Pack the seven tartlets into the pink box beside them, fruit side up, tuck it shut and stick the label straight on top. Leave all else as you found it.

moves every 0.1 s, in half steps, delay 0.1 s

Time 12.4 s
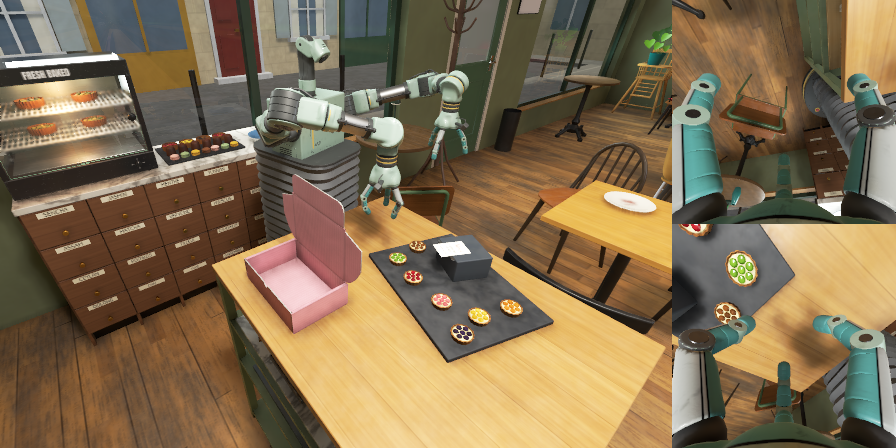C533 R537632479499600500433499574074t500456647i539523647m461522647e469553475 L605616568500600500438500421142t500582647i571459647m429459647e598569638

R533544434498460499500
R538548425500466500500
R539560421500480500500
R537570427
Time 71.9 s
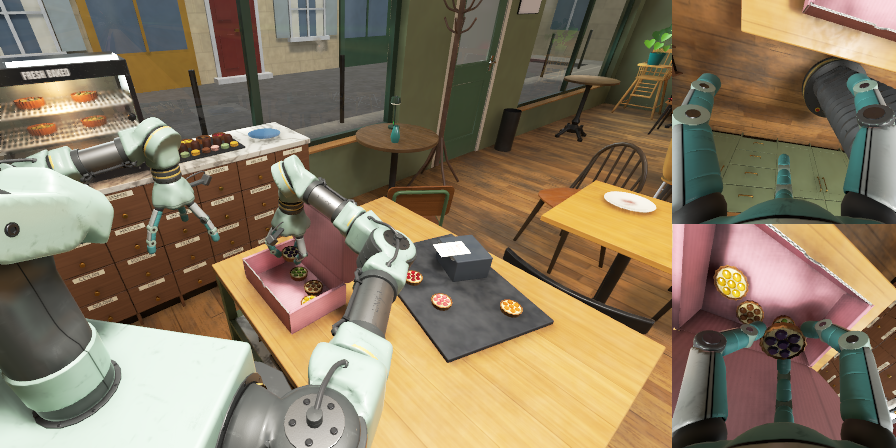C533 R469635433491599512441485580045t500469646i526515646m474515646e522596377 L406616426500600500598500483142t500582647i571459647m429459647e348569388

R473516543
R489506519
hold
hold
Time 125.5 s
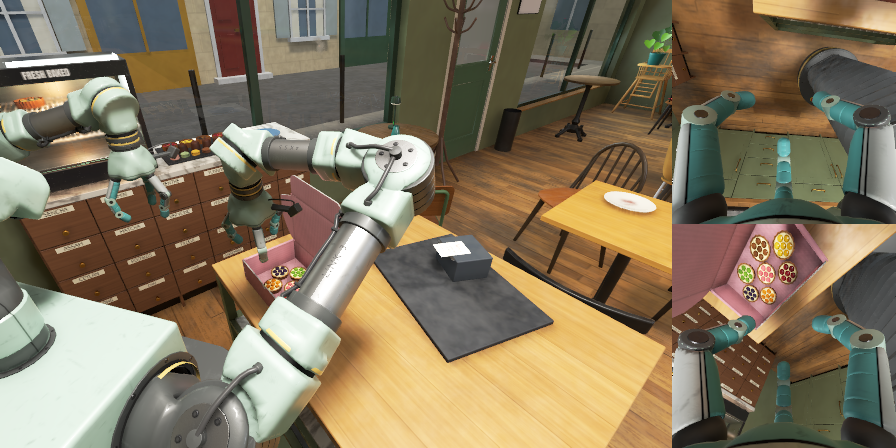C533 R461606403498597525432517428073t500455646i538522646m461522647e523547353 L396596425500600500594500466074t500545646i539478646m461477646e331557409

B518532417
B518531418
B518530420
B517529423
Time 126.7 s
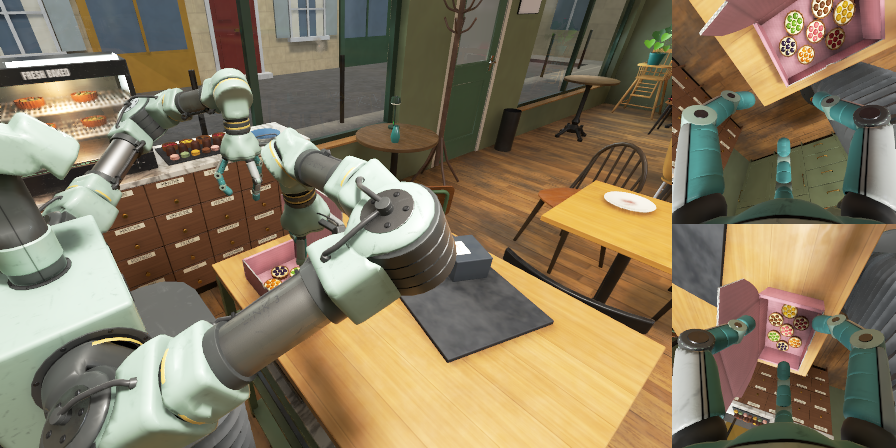C533 R490606395511597523405517474073t500455646i538522646m461522647e516547319 L445596447500600500563500422074t500545646i539478646m461477646e381557466

hold
hold
hold
L499498497
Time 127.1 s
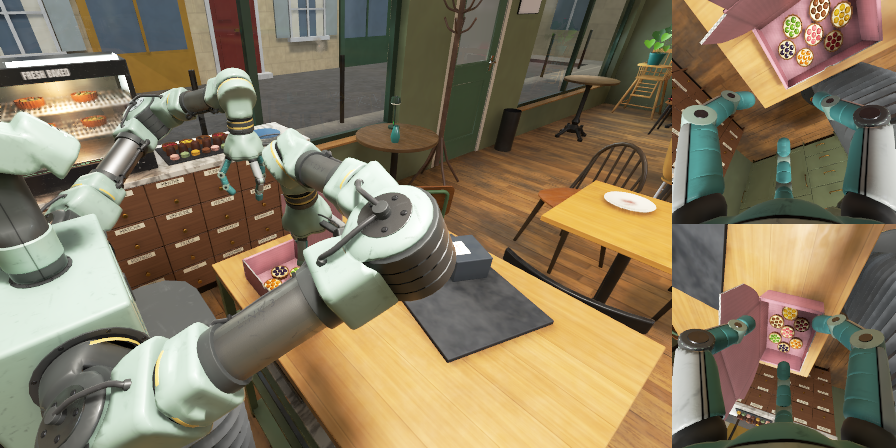C533 R490606394512597523405517474073t500455646i538522646m461522647e516547318 L446596446500600500562500422074t500545646i539478646m461477646e382557467

hold
hold
hold
hold
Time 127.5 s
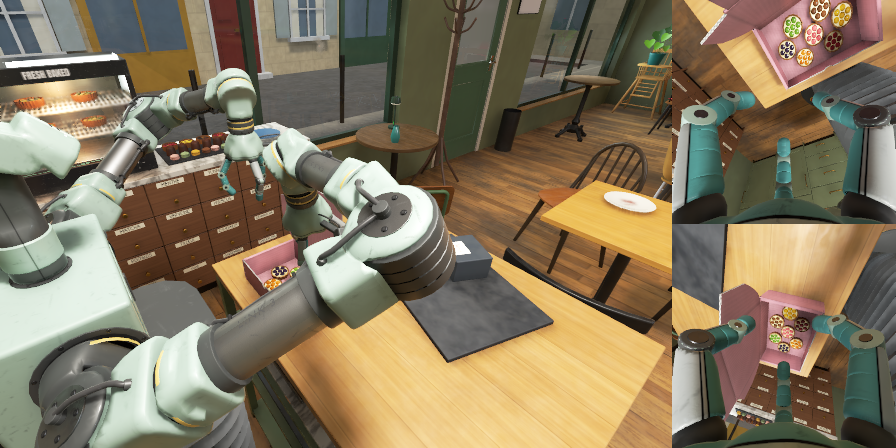C533 R490607394512597522405517474073t500455646i538522646m461522647e516547319 L446596446500600500562500422074t500545646i539478646m461477646e382557467

R520494505 L507504514500496500500
R544490514 L512510532500492500500
R573486523500502500500 L514510535499480497500
R584486528498504499500 L509506524497468496500
R576494536 L505502513496458494500
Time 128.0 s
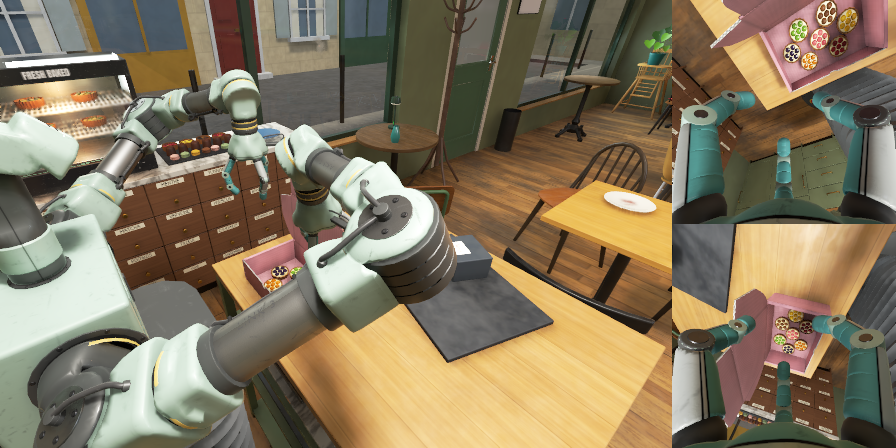C533 R497605396511597522405517475073t500455646i538522646m461522647e516547318 L448597451500600499566499425074t500545646i539478646m461477646e382558467

R554506541501502498500 L502500510496456494500
R529510531 L501500507496456494500
R512506517 L500500504495456496500
L501500503495456496500
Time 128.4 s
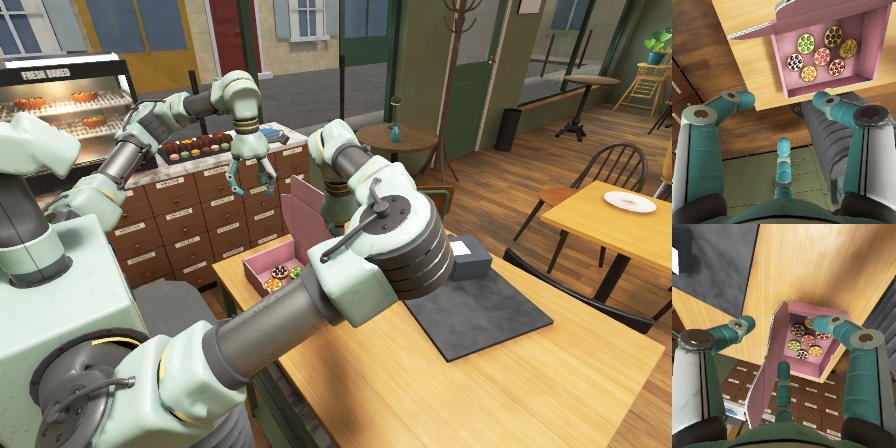C533 R508606404512597522404517476073t500455646i538522646m461522647e516549322 L449598454504600497584495445074t500545646i539478646m461477646e381561469

R499498497 L500498500495456496500
L500498500496458494500
L500498500496458494500
L500498500496456494500
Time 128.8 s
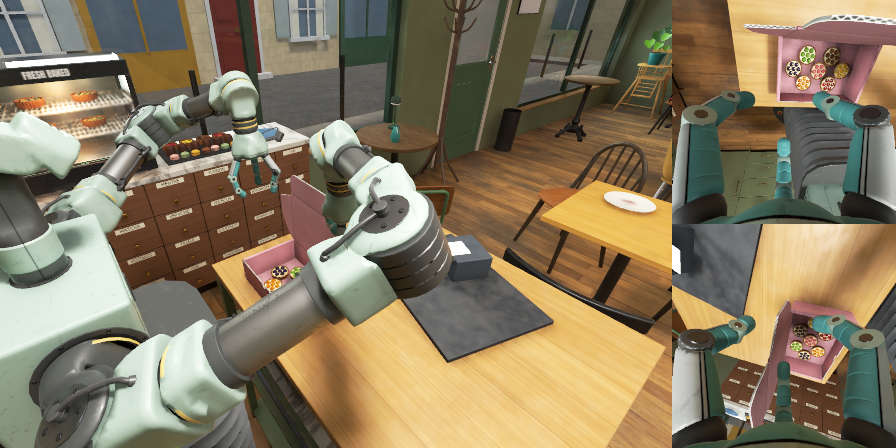C533 R508606404512597522405518476073t500455646i538522646m461522647e516550322 L449598455509600496596490474074t500545646i539478646m461477646e379565470

L500498500495456496500
L500498500495456496500
L500498500495458496500
L500498500495456496500
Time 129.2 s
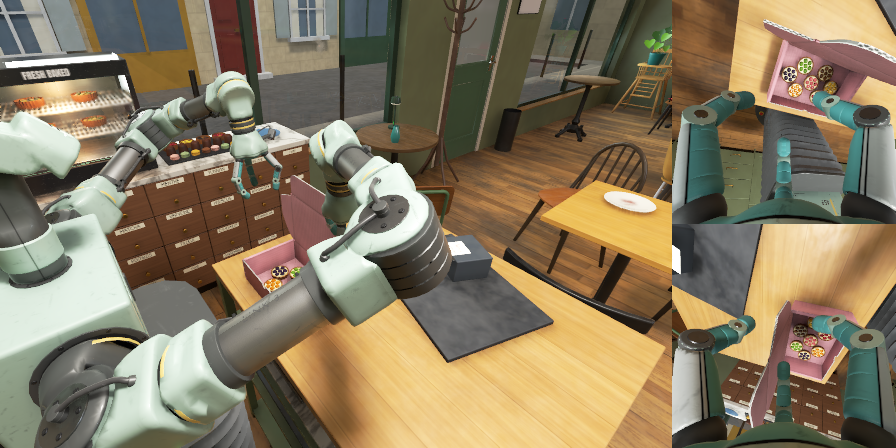C533 R508606404512597522405518476073t500455646i538522646m461522647e516550322 L449599455513599496599487502074t500545646i539478646m461477646e378567471

L500498500496456494500
L500500500496456494500
L500500500495458496500
L500498500495458496500
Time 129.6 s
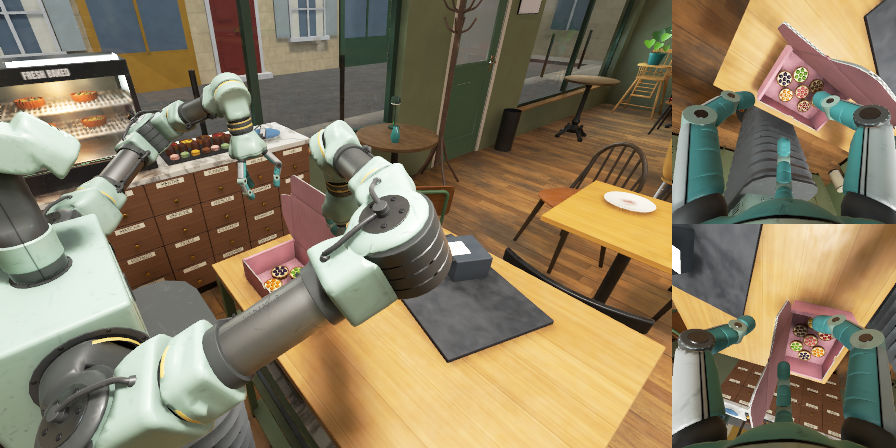C533 R508606404512597522405518476073t500455647i538522646m461522647e516550322 L449599456517599498595484526074t500545646i539478646m461477646e377569471

L500498500495456496500
L501500503496456494500
L500500504496456494500
L502500510496458494500
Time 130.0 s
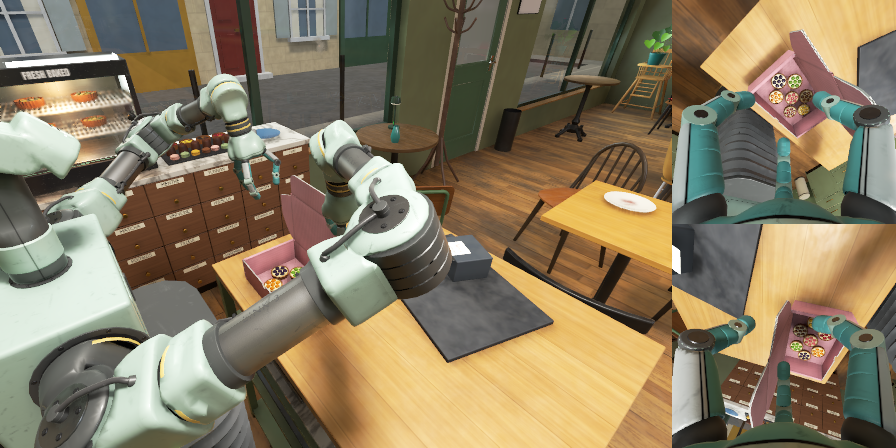C533 R508606404512597522405518476073t500455647i538522646m461522647e516550322 L450599457521598500582483555074t500545646i539478646m461477646e376572472

L501502512495456496500e507518503
L502504519495456496500
L503504526495458496500
L505508540497464496500
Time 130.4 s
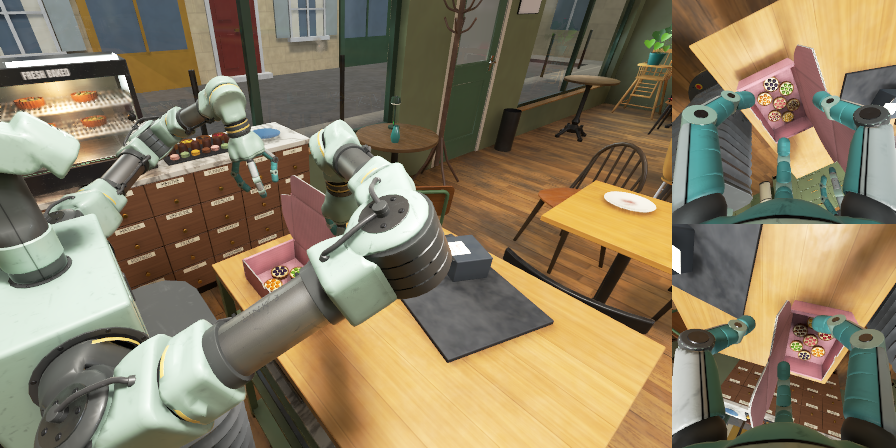C533 R508606404512597522405518476073t500455646i538522646m461522647e516550322 L450600459523597503565482574074t500545646i539478646m461477646e376574473

L512512550499470497500
L526522552499482497500
L538530547
L532524531
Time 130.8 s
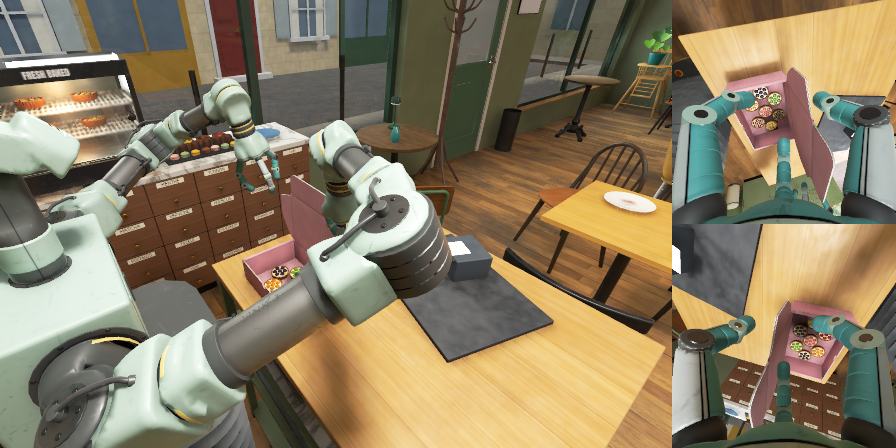C533 R508606404513597522405518476073t500455646i538522646m461522647e516550322 L452603468524597506549482585074t500545646i539478646m461477646e376576473

L516512512
L504500500
hold
hold
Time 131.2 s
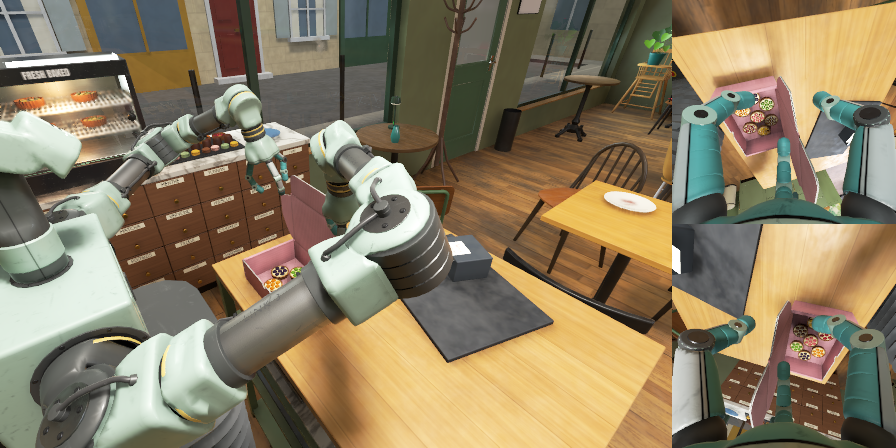C533 R509606404512597522405518476073t500455646i538522646m461522647e516550322 L457606473525597506549482585074t500545646i539478646m461477646e378578473

hold
hold
hold
hold
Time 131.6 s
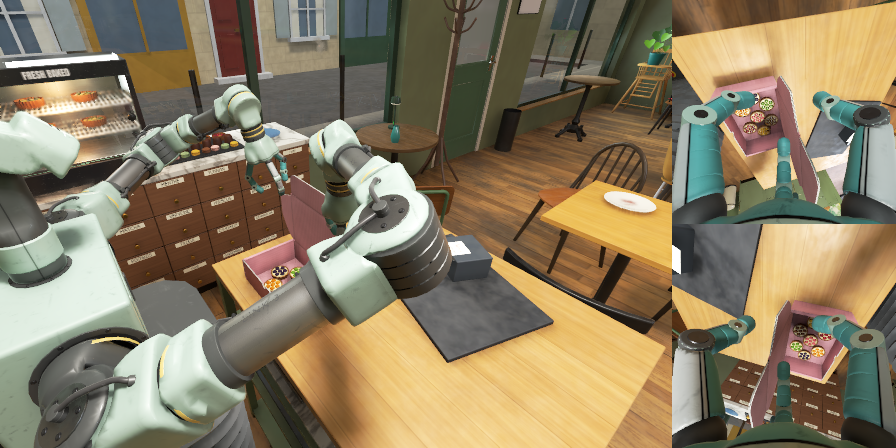C533 R508606404512597522405518476073t500455646i538522646m461522647e516550322 L457606473525597506549482585074t500545646i539478646m461477646e378578473

hold
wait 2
R493520506500504500500 L508520488500496500500
R484544515501510503500 L516542476497492501500
R479560521502514505500 L521558470496486500500
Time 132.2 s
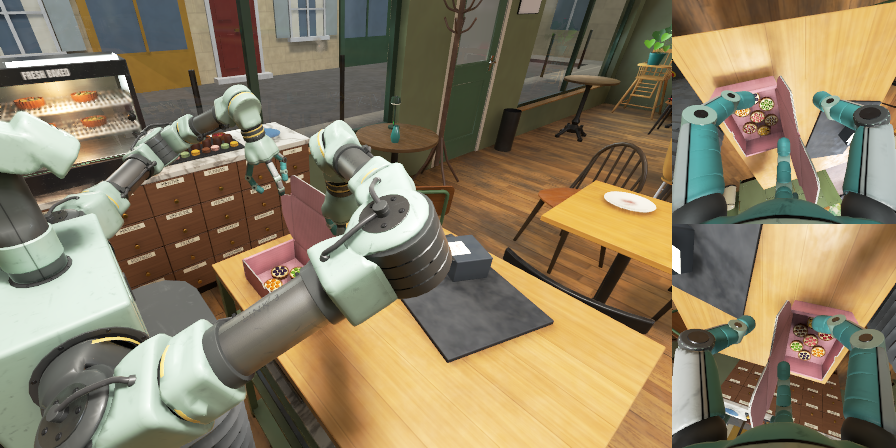C533 R508607405513597522404518477073t500455646i538522646m461522647e516550323 L457607472525597506548482586074t500545646i539478646m461477646e379579473

R481556522502520505500 L521554470496482500500
R483540517504528506500 L516540476494474499500
R487524509506534507500 L509524480492466498500
R489512504507540508500 L505512485491460496500
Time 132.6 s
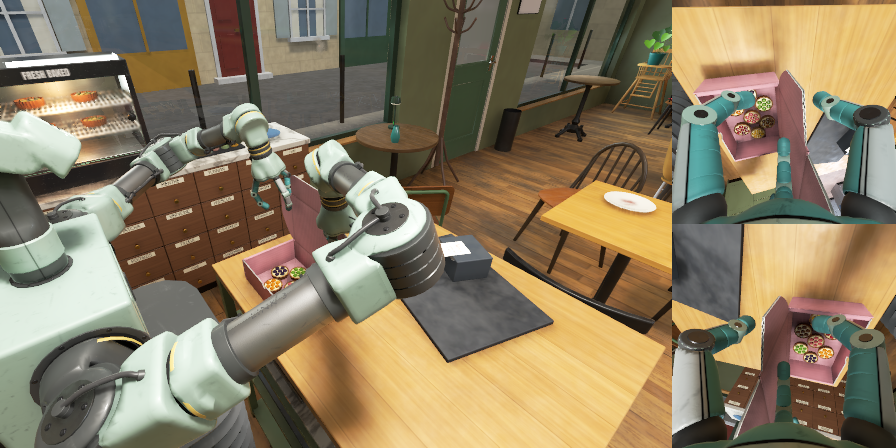C533 R505617409512597521402515489073t500455647i538522646m461522647e517556329 L461617468524597506539485591074t500545646i539478646m461477646e382585473

R489508504506540507500 L503506484491458496500
R488506503505540504500 L503504484495460497500
R488504501503536504500 L501504485496464498500
R490500498504526502500 L499502488499474497500
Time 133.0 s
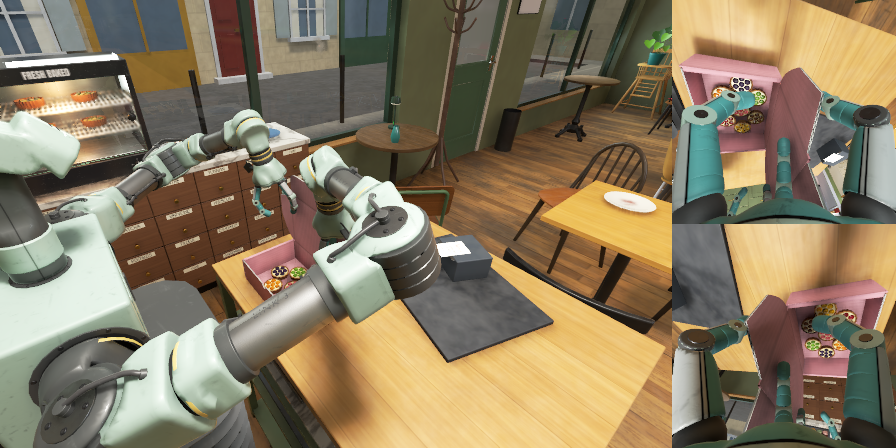C533 R503620410513597521402511514073t500455647i538522646m461522647e517558331 L462620465524597507514490599074t500545646i539478646m461477646e383588473

R493500497503518499500 L498500490499482497500
R490500498504520497500 L497498488502480496500
R486500498504528495500 L496498485503472495500m499502500
R486500498505526498500 L496498485503474495500m498502501
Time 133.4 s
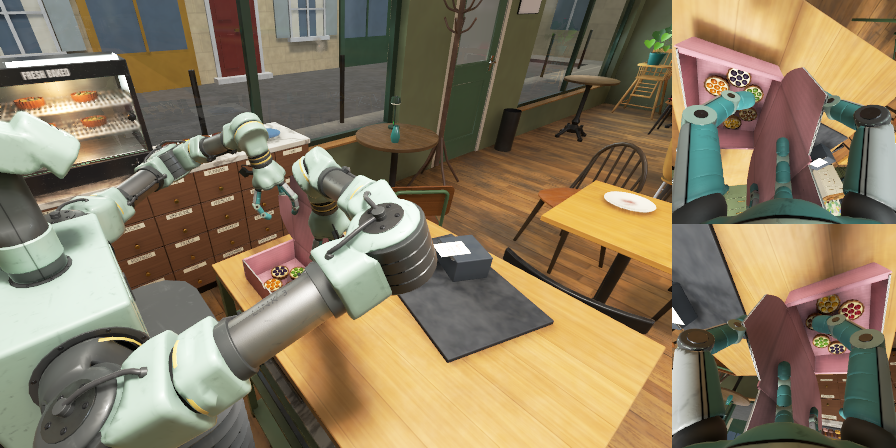C533 R501620411517596521405510529073t500455647i538522646m462523647e516558332 L462620464525596510499490599074t500546646i539478646m462476646e384589473

R490500498505520498500 L497498488502480496500m497502501
R489498499505520498500 L500498487501480494500t500498500
R487498500508528497500m497499500 L500498482502472490500m495503500
R481498502511536494500m496499500 L501498478501464487500
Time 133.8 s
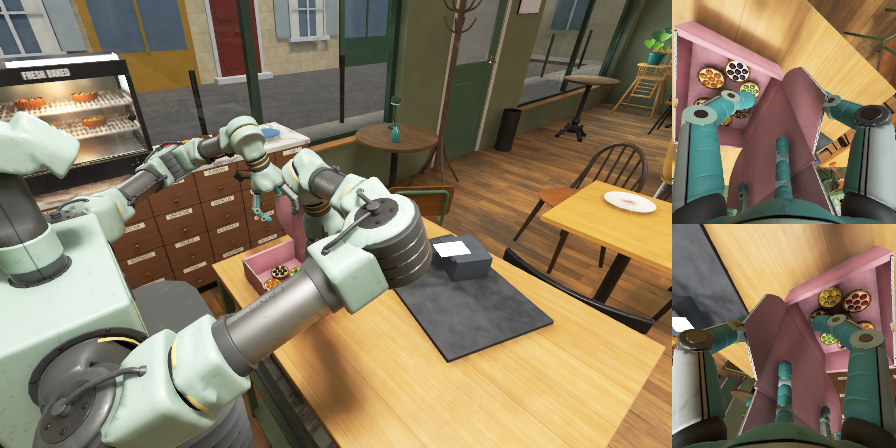C533 R499620411523595521411511544073t500454647i538522646m464523647e515557335 L461620461527595516482489598073t500546647i539478646m464477647e384591473

R478496505514540493500t500502500m495499500 L500496476502460486500m493502500e512502499
R477496507516540494500m494499500 L504494473499460484500t500498500m493502500e507492499
R476494509519540498500 L505494471498460481500t500497500m492501500e507490499
R474494512520538500500m494500500 L508492468496460480500e512492499
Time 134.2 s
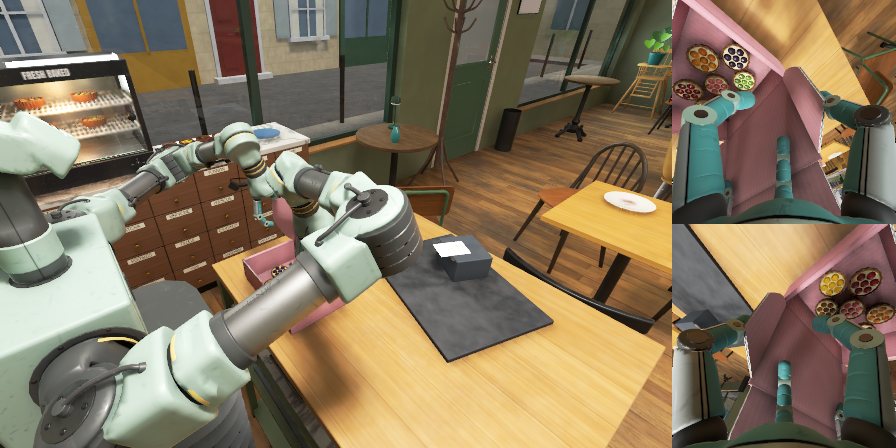C533 R496620412530593522423510562073t500454647i538522646m463522647e513556338 L461620458530593523462490592073t500546647i539478646m464478647e385591473

R474492519522538501500 L513492464493462481500m492500500e519494498
R467494529519532502500t500503500 L522492457492468483500m493499500e531494495
R463494536517524506500 L527492451491476487500e542494491
R466496539513506506500m497502500e481510531 L530494455492492489500m495497500e535496492
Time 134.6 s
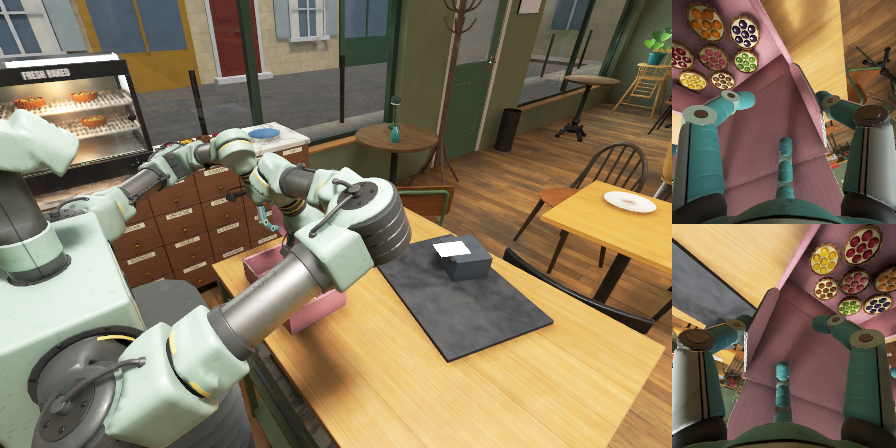C533 R492619416536590526439501579075t500454647i538522646m460521646e510556343 L464619453535590527441499581074t500546647i539478646m460480647e388589473

R477496531509492504500t500504500m501501500e491508518 L526494464494508493500e522500495
R498494504502496501500m503501500e501500503 L507496490498504499500m497497500
R515498474496506498500 L482498516502494505500m499497500
R528500455489500495500 L467500537506500510500t500496499i497502500m504500500
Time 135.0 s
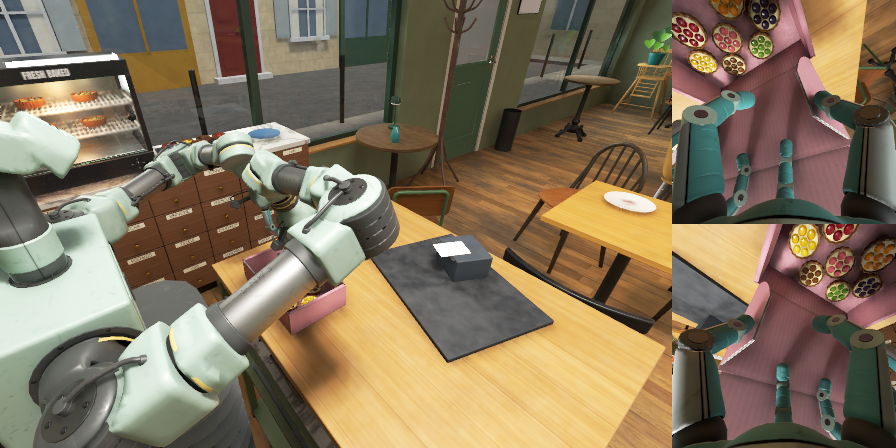C533 R488619421534589530441496580075t500455647i538522646m459523647e508556346 L468619448538589525439504579077t500546647i539478646m457478647e391587472

R533502454485484495500 L467502542509516513500t500493499i492505499m510504499
R529502461482470496500t500502499 L474502536510530516500t500501500i500500501m504501500
R523498469481466498500 L481498526509534518500
R515492474482464496500 L482492516509536518500
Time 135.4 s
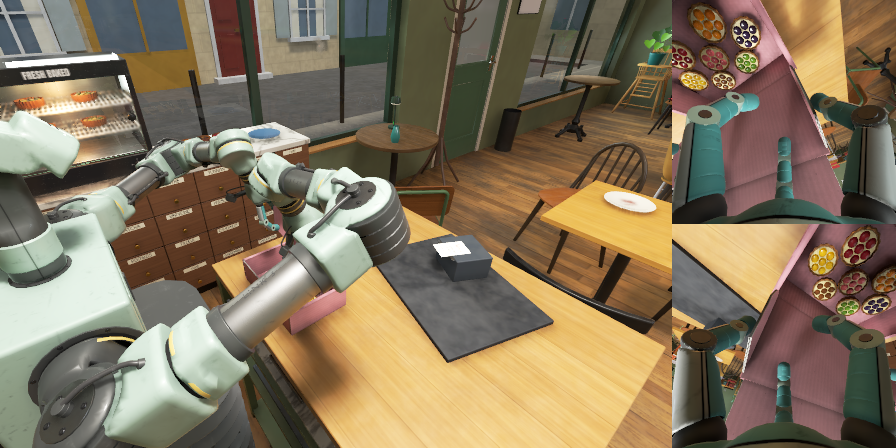C533 R492619414534590525435503576073t500457647i538522646m460523647e511555342 L463619454534590526445496584066t500542646i534480646m463479646e385586473

R508484473483462494500t500499500 L480484510510538516500
R501474470484462492500t500498500 L474474508511538514500
R496466465485462491500 L469464505512538512500
R496454456486462491500t500498500 L459454507513538510500
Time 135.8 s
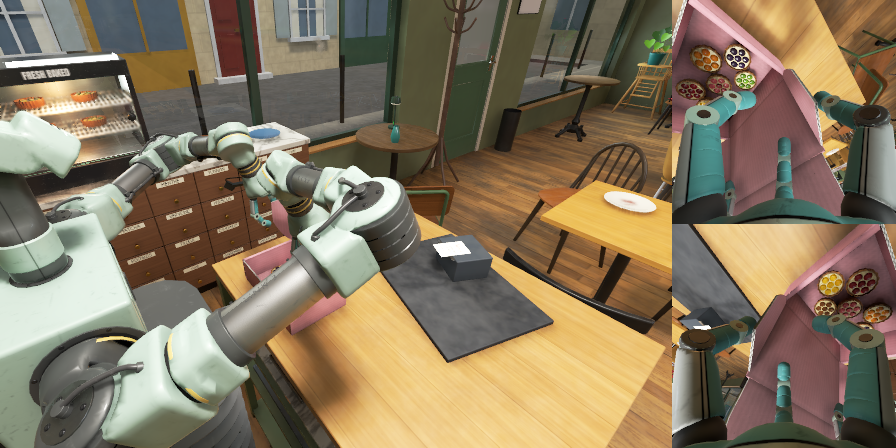C533 R495617409532592523418515555073t500456646i538522646m460523647e512551335 L458617458530592524470485594073t500545647i538478647m461478647e380581473

R499448451486464491500 L454448509514536509500
R501450450488468492500 L456450510512532508500
R504458458492474494500 L464456512508526506500
R521470466495484497500 L476468527505516504500
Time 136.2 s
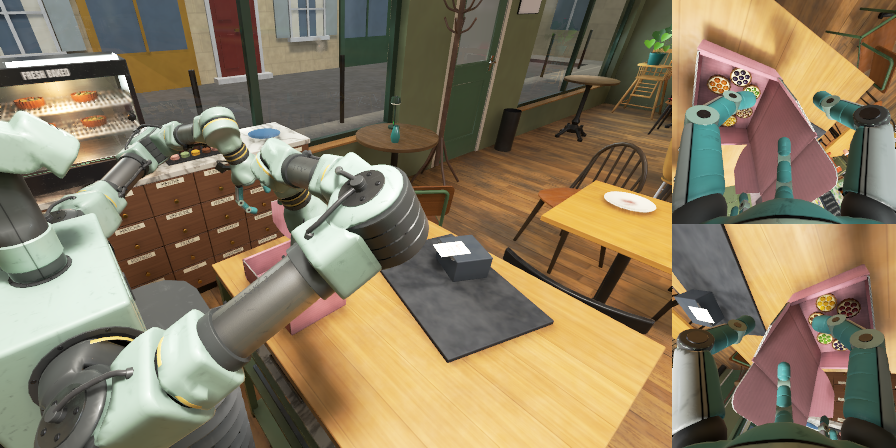C533 R494609402532592522409522536074t500455646i538522646m460523647e512545329 L451609459531592525490477597073t500545647i538478647m461478647e373577473

R541480475499492502500 L491480542498508504500
R545496488502492514500 L506494543486508502500
R539506501506488525500 L515504534474512503500
R529508505506484534500 L515508520466516502500
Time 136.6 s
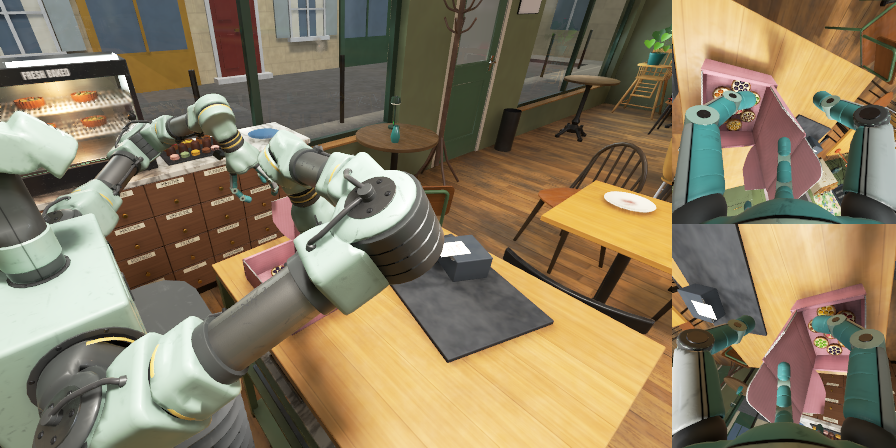C533 R500605398529593524406522528074t500455646i538522646m460523647e514545321 L449605466530593521500478598073t500545647i538478647m461478647e368575473

R521504503508484535500 L511504514463516503500
R512500499509484537500 L506500507463518503500
R506500496509484537500 L502498505463518503500
R512502499509482537500 L504502506463518503500
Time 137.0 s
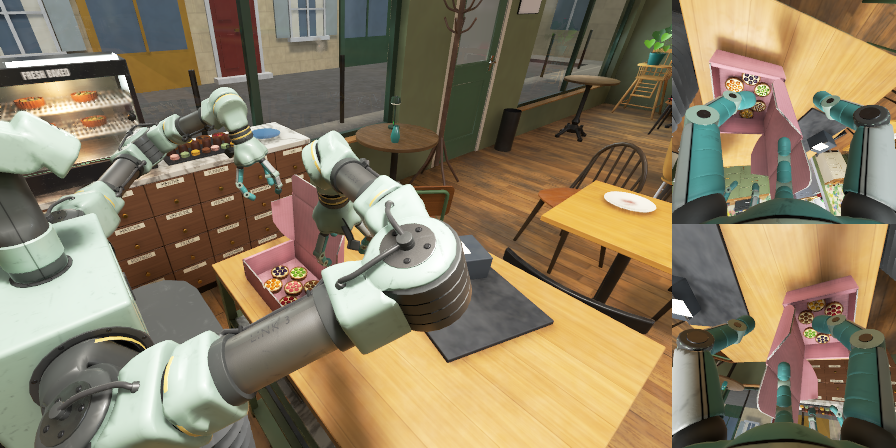C533 R503607399505595529402499518074t500455646i538522646m460523647e521555314 L451607469529595496510501599073t500545647i538478647m461478647e369578473

R521506503510482536500 L511506514463516503500
R541514512509482537500 L525514532463516503500
R555522519509482537500 L536520546463516503500
R563526525508484535500 L543524549463516503500
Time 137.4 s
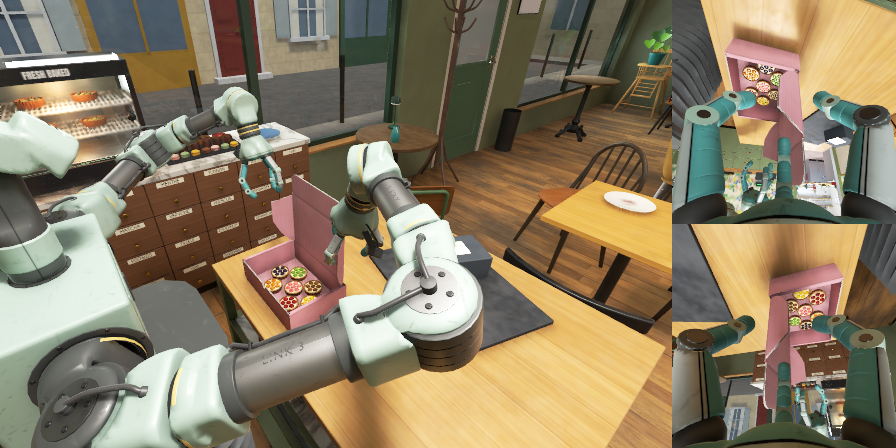C533 R506608400479592534403476507074t500455646i538522646m460523647e525565311 L453608471526592471521525595073t500545647i538478647m461478647e374580474

R558528527509484533500 L545526545466516502500
R540528528507486528500 L541526526473514501500
R517528530506490520500 L535526505482510500500
R501520522504494511500 L524520491489506499500
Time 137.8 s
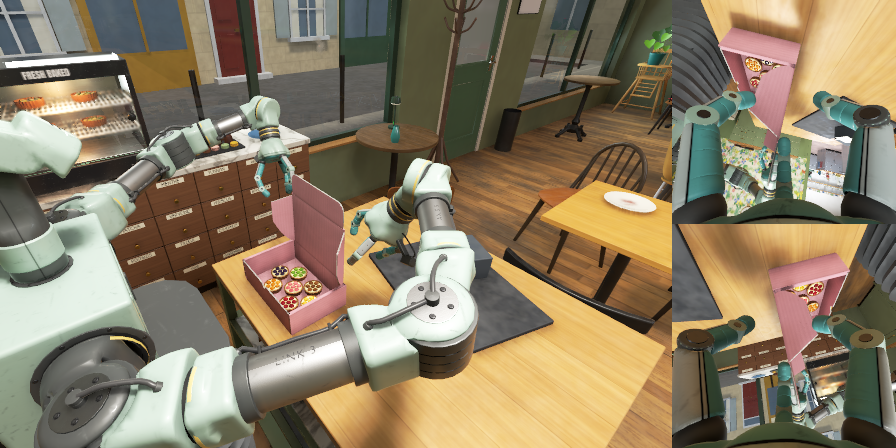C533 R517614406455582534412453495074t500455646i538522646m460523647e527576319 L462614479520582447530546583073t500545647i538478647m461478647e394580471

R494510513 L511510490
hold
R496498498500500500500 L500498496
hold
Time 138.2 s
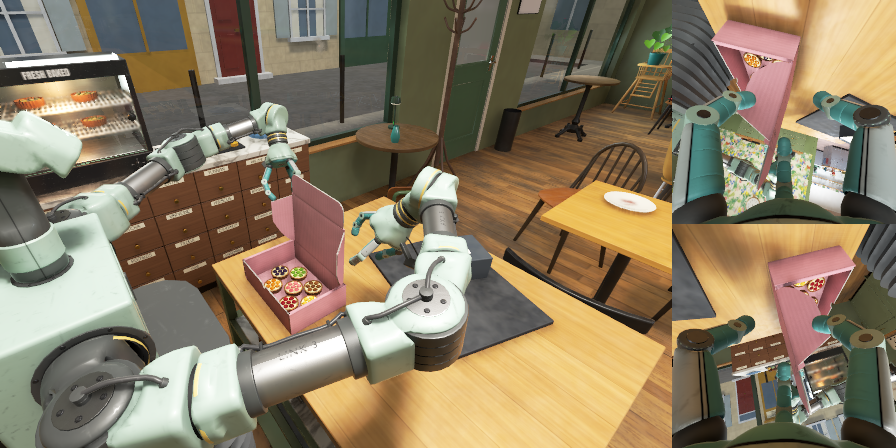C533 R516616409451580534413451492074t500455646i538522646m460523647e526577321 L464616479519580444532549581073t500545647i538478647m461478647e396581470

hold
hold
R481508513498500499500 L508506473501500503500
R464514530496502498500 L518514453503498504500
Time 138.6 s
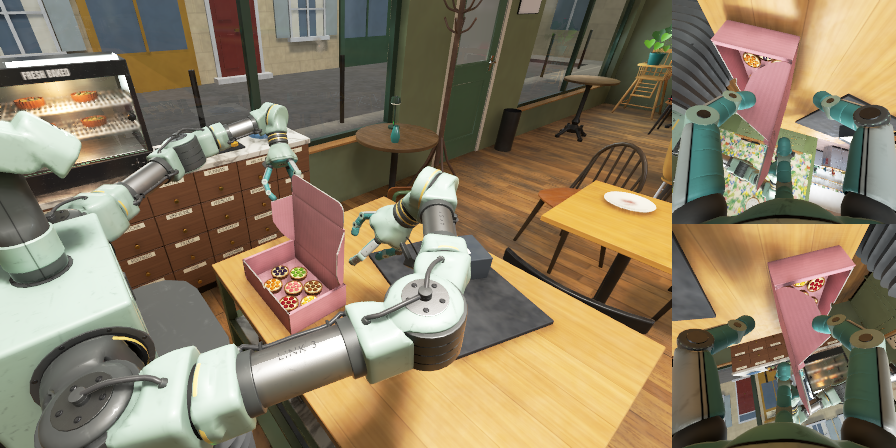C533 R516616409451580534413450492074t500455646i538522646m460523647e526578321 L465616479519580444532549581073t500545647i538478647m461478647e397580470

R453514540497500496500 L524516440504500502500
R458508538497498496500 L523508447504502500500
R464500534500494496500 L523502451503506499500
R464498530503494495500 L522498453504508497500i500499499
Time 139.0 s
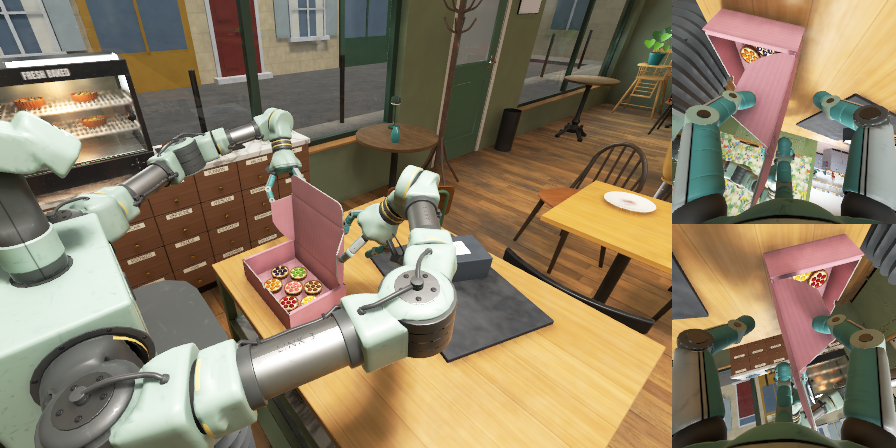C533 R510619415452582532413452493074t500455646i539522646m460523647e525578327 L469619471518582445531548582073t500545647i539478647m461478647e396584471

R461498517509492491500i500501500 L509498453504510491500
R455500501517490488500i499502500 L492500452507510481500
R453504482524490482500 L470504455509510471500
R450508470530490479500 L456508457513508464500
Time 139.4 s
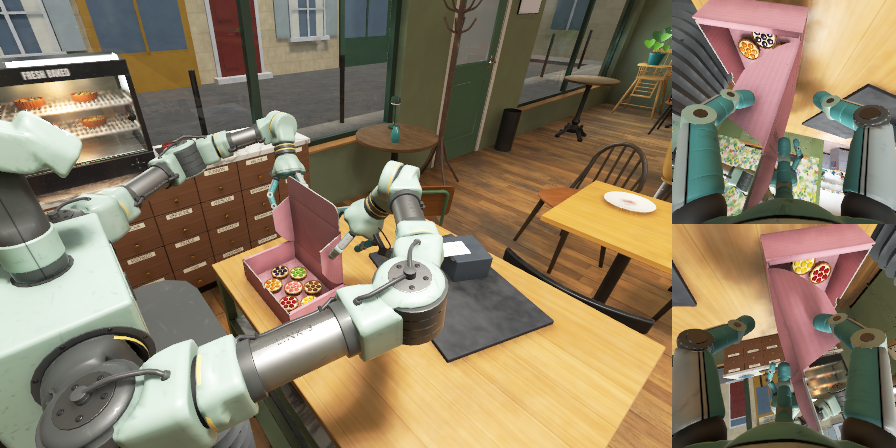C533 R503619420455583533411457487075t500455646i540522646m460523647e524578329 L471619463519583447538544581074t500545647i540478646m461478647e394586471

R448512465532490475500 L451512459513508462500i498498500
R449518463532490475500i497502501 L453516460515510463500
R453524464532488475500 L456522462515512463500i497498501
R456528466532488475500m501500500e511522454 L460528463517514464500m501499500
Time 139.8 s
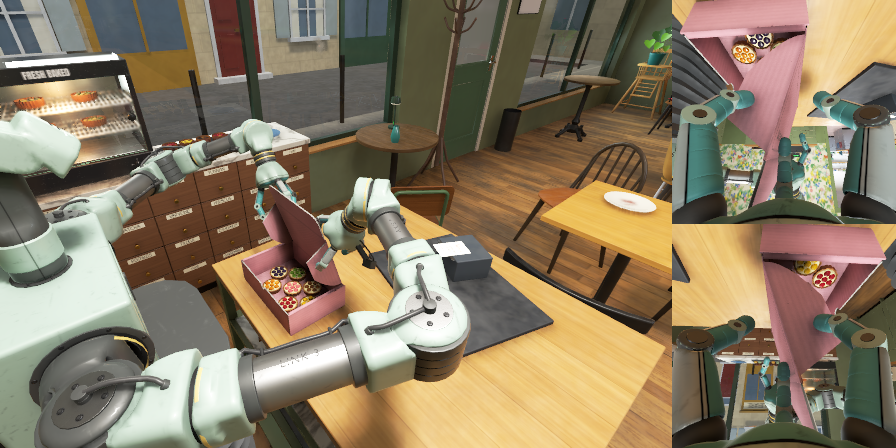C533 R495622415465581546407474474075t500455646i540522646m460522647e527581318 L463622456534581452551526582075t500545647i540477646m461478647e376595474

R457534469530486474500e508520460 L462534464517514464500m501498500
R458538471528484473500m502500500 L463538465517516464500i497500500
R462546473526480473500 L464544468516518466500
R465546477524480473500 L467546471518520471500i497501500
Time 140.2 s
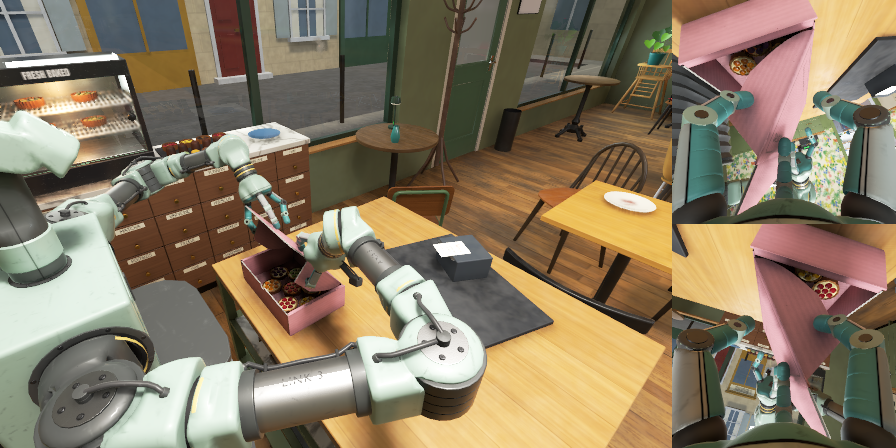C533 R487628409473576559407496463075t500455646i539523647m460522647e529585310 L456628450549576458562504578075t500545647i540476647m461478647e360602473

R467542476507488477500i497500499 L470542475521514488500
R472536476490498480500 L473536476524504505500
R479524479477504483500m502501500 L478524481524496516500
R487514485474506485500 L484516488521492521500m502498500
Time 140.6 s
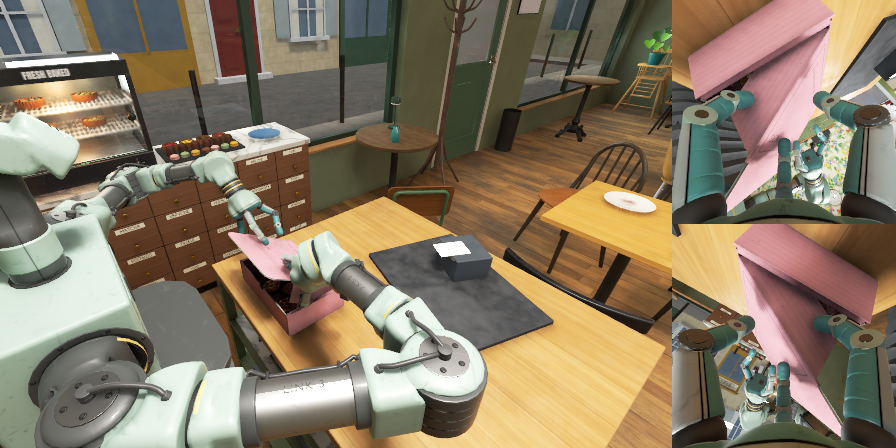C533 R481637405481578560411513455074t500455646i539523647m461522647e529586311 L450637445552578465568487572075t500545647i540477647m460478647e351604471

R492506489478506490500 L490506493517494517500
R494502493484506492500m502501500 L494502495511496514500m503499500
R493504492480506491500i500499500 L493504492517494517500i496501499
R491506491476508486500i501499500 L489504490521492521500m504500500
